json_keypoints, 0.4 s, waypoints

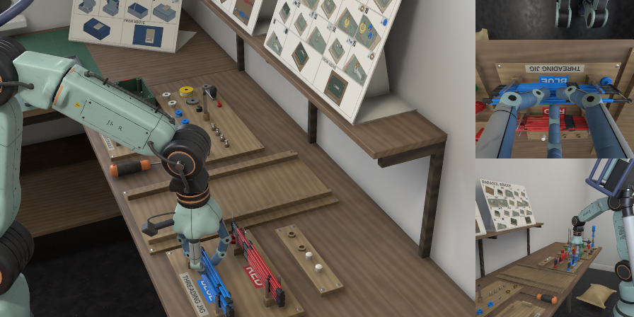R 355 -154 77, 6 1 -100, 49 87 3, 17, tips 0 -17 145, 12 4 145, -18 9 147. Base. Camera 73 -1149 952, 29 80 -53, 93 -36 -4
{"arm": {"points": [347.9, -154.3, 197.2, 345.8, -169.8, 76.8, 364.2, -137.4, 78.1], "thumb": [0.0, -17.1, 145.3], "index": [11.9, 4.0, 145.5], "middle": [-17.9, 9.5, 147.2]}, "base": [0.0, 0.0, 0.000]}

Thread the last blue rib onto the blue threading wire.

{"arm": {"points": [347.7, -155.3, 188.1, 349.3, -164.4, 67.9, 360.3, -144.8, 68.7], "thumb": [0.0, -15.0, 144.6], "index": [7.3, 4.8, 144.1], "middle": [-10.4, 5.0, 144.0]}, "base": [-0.1, -0.1, 0.000]}
